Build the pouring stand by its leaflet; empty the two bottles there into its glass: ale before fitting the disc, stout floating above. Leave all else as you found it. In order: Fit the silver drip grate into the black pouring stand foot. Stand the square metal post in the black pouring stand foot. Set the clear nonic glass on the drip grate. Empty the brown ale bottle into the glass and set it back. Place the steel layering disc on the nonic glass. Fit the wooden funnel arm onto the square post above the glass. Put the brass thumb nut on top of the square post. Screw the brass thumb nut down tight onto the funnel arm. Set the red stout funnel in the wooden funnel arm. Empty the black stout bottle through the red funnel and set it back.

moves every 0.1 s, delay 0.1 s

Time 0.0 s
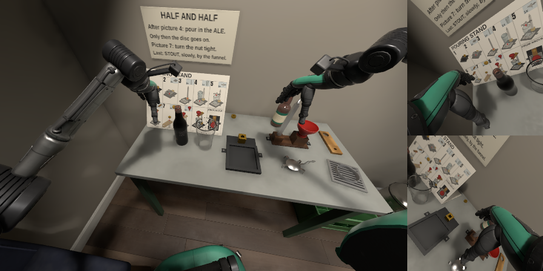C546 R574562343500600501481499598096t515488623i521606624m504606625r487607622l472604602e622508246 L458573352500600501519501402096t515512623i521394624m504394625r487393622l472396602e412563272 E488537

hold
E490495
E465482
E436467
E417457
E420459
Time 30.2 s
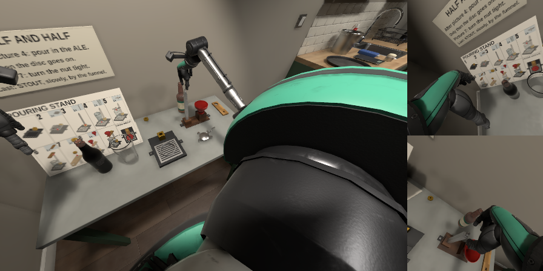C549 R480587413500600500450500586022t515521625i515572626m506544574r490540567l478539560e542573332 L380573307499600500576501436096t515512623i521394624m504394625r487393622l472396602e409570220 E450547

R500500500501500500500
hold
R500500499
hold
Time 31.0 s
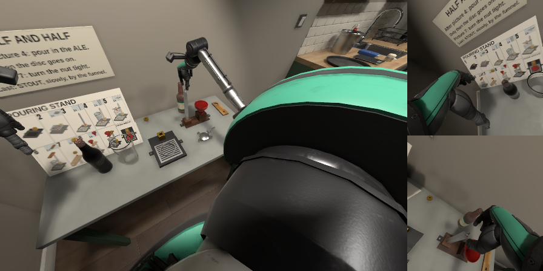C549 R480588413500600500450500587022t515521625i515572626m506544574r490540566l478539560e542573332 L380573307499600500576501436096t515512623i521394624m504394625r487393622l472396602e409570220 E450547

R500527499
R500527499501501501500
R499522499
R500515499
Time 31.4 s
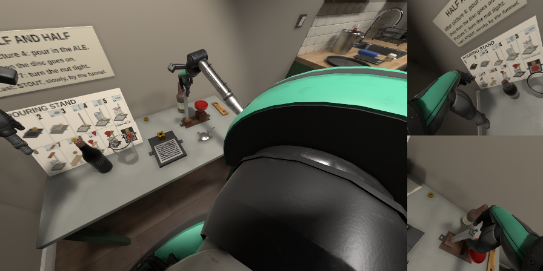C549 R480598412499600501450499587022t515521625i515572626m506544574r490540567l478539560e543577329 L380573307499600500576501436096t515512623i521394624m504394625r487393622l472396602e409570220 E450547

R500509500
hold
hold
hold
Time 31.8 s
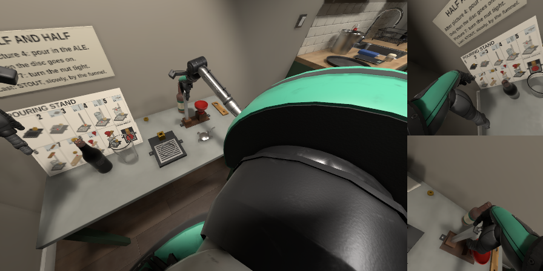C549 R480603412499600501451498587022t515521625i515572626m506544574r490540567l478539560e544579328 L380573307499600500576501436096t515512623i521394624m504394625r487393622l472396602e409570220 E450547

Rt500506500i500495500
Rt500507500i500494500
Rt500507500i500494500
Rt500506500i500494500
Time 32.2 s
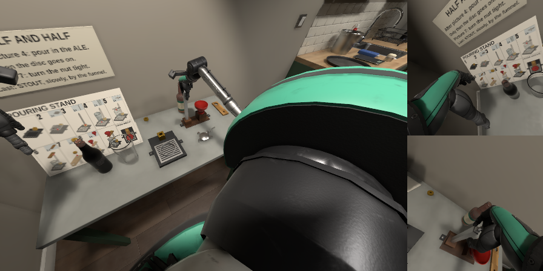C549 R480603412499600501451498587018t515524625i515569626m506544574r490540567l478539560e544579328 L380573307499600500576501436096t515512623i521394624m504394625r487393622l472396602e409570220 E450547

Rt500505500i500494500
Rt500506500i500494500
Rt500506500i501494500
Rt500503499i500496499
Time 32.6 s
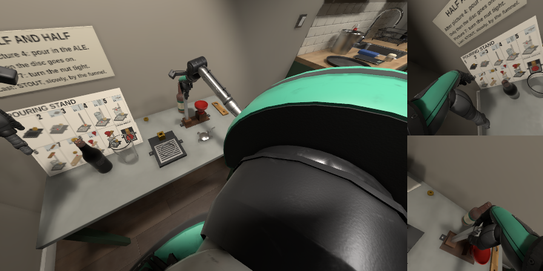C549 R480603412499600501451498587006t515532625i515561626m506544574r490540567l478539560e544579328 L380573307499600500576501436096t515512623i521394624m504394625r487393622l472396602e409570220 E450547

Rt502516494i503483494m500500498r500500498l501500498
Rt504529487i506471486m500500497r500500497
Rt505536482i507466481m500500497r500500497l501500497
Rm500500497r500500497
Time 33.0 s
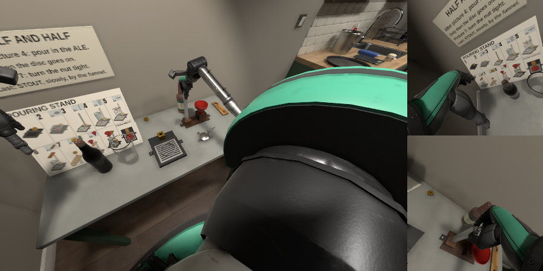C549 R480603412499600501451498587003t515534624i516559626m506544573r490540565l479539559e544579328 L380573307499600500576501436096t515512623i521394624m504394625r487393622l472396602e409570220 E450547

Ri507465481m500500497r500500497l500500497
Rm500500497r500500497
Rm500500497r500500497l500500498
R500500499m500500497r500500497l500501498
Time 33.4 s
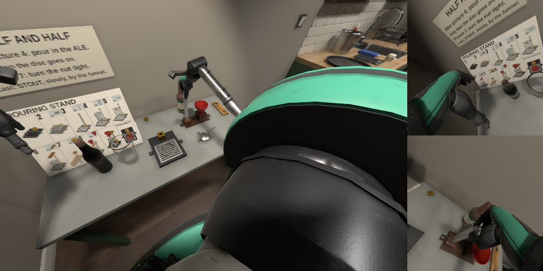C549 R480603412499600501451498587002t515535624i516559626m506544569r490540561l479539555e544579328 L380573307499600500576501436096t515512623i521394624m504394625r487393622l472396602e409570220 E450547

hold
Rm500500497r500501498l500501498
hold
hold
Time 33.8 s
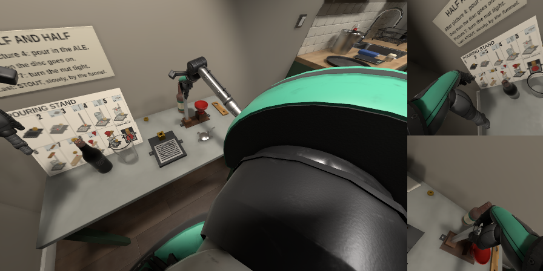C549 R480603412499600501451498587002t515535624i516559626m506544565r490540558l478540553e544579328 L380573307499600500576501436096t515512623i521394624m504394625r487393622l472396602e409570220 E450547

R500493500m500501498r499501499l500501499
R500485499
R496474497
R491469491r500502499
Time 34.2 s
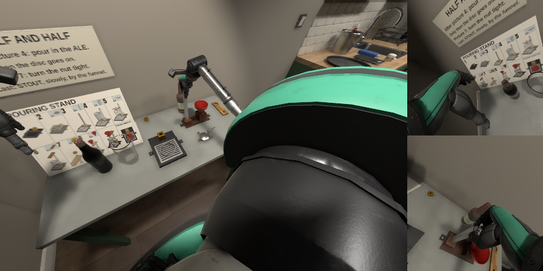C549 R479600412499600501451498587002t515535624i516559626m507545563r490541557l478542551e544578328 L380573307499600500576501436096t515512623i521394624m504394625r487393622l472396602e409570220 E450547

R483470483
R475477474
R466485467
R461491462
